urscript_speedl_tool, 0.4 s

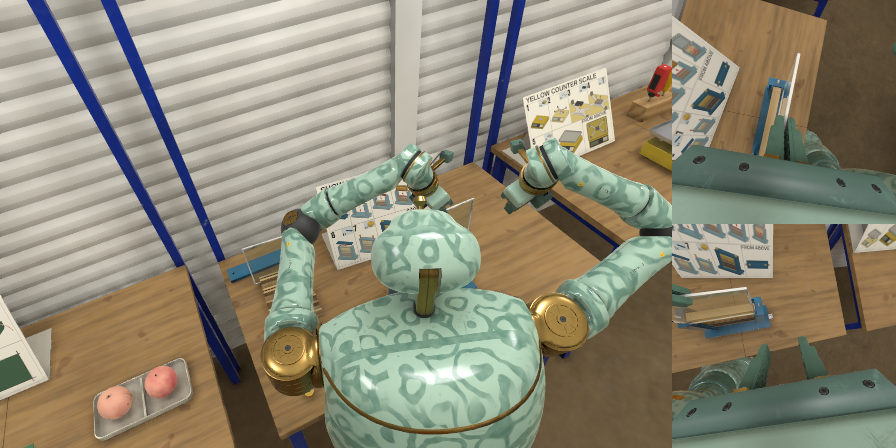R 365 695 740, 4 90 44, 87 -25 43, 40. L 200 744 780, 42 89 20, 43 0 -90, 3. Base. Camera 1139, -7 70 71, 100 9 0

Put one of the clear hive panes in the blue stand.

speedl(in_tool([0.000, 0.000, 0.000, 0.00, 0.00, 0.00]), a=5) # right
rq_move(163) # right
speedl(in_tool([-0.054, 0.000, 0.105, 0.00, 0.00, 0.00]), a=5) # left
rq_move(255) # left
set_base([0.000, 0.000, 0.000])
